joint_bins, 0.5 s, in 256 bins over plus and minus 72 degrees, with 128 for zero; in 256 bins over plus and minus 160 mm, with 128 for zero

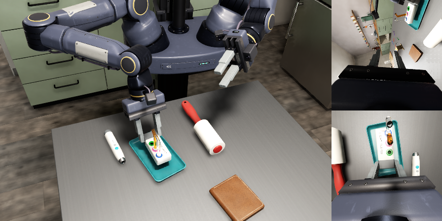R joints 50 70 78 107 81 -74 39, 524 -198 52, 33 9 -94, 30 -96 1, 43. L joints -27 27 -15 122 137 38 -93, 521 -6 236, 69 -67 -28, 1 40 -92, 38. Torso joints 539. Camera 1110 -258 710, -71 13 -69, 17 99 1

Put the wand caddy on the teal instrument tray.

129 130 125 128 125 130 129 78 128 128 128 128 128 128 128 87 128
